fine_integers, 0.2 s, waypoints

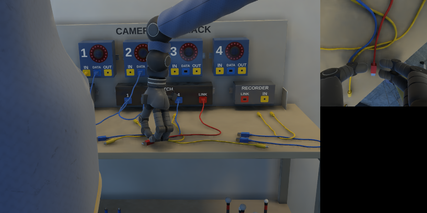R 655 -320 815, -10 11 -99, -88 -47 4, 25, tips 0 -25 159, 15 23 160, -15 23 160. Camera -501 -284 1294, 95 -5 -30, -6 -100 -3
65548,-32037,81517,-26456,15994,2227,2538,0,-2473,15858,1517,2305,15986,-1517,2325,15998

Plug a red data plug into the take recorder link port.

65556,-32017,81117,-26448,16001,2212,2523,0,-2466,15861,1517,2294,15994,-1517,2392,16021
